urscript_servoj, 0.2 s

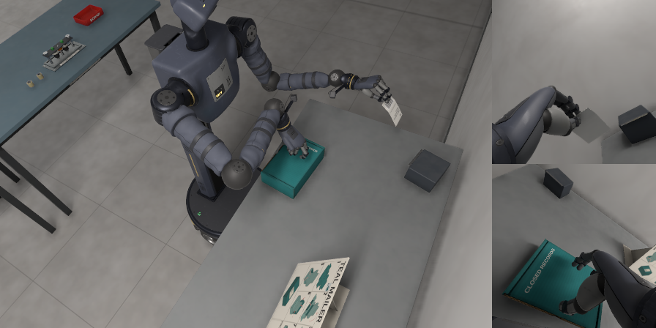R joints 77 17 -96 117 48 -94 110, 409 22 127, -16 7 -98, 98 -13 -17, 75, tips 15 2 124, 23 92 125, 6 92 125, -10 40 66, -21 39 60. L joints 8 17 13 98 -117 18 135, 644 356 201, 87 -5 -50, -50 2 -87, 0, tips 15 -42 124, 24 -53 124, 5 -52 126, -10 -43 56, -22 -41 51. Torso joints 750. Base. Camera 788 -740 1255, -37 44 -82, 84 53 -10
servoj([1.3362, 0.2940, -1.6697, 2.0459, 0.8305, -1.6408, 1.9112]) # right
rq_move(57) # right
set_thumb([0.015, 0.002, 0.124]) # right
set_index([0.023, 0.092, 0.125]) # right
set_middle([0.006, 0.092, 0.125]) # right
set_ring([-0.010, 0.040, 0.066]) # right
set_little([-0.021, 0.039, 0.060]) # right
servoj([0.1442, 0.2923, 0.2203, 1.7098, -2.0396, 0.3117, 2.3595]) # left
rq_move(255) # left
set_thumb([0.015, -0.042, 0.124]) # left
set_index([0.024, -0.053, 0.124]) # left
set_middle([0.005, -0.052, 0.126]) # left
set_ring([-0.010, -0.043, 0.056]) # left
set_little([-0.022, -0.041, 0.051]) # left
set_torso([0.750])
set_base([0.000, 0.000, 0.0000])

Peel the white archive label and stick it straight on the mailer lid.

servoj([1.3352, 0.2984, -1.6693, 2.0364, 0.8316, -1.6305, 1.9014]) # right
rq_move(56) # right
set_index([0.024, 0.092, 0.125]) # right
servoj([0.1534, 0.2914, 0.2143, 1.6965, -2.0409, 0.3092, 2.3560]) # left
rq_move(254) # left
set_thumb([0.016, -0.054, 0.119]) # left
set_index([0.022, -0.046, 0.122]) # left
set_middle([0.006, -0.043, 0.121]) # left
set_ring([-0.010, -0.042, 0.056]) # left
set_little([-0.021, -0.041, 0.052]) # left
set_base([-0.025, 0.000, 0.0285])
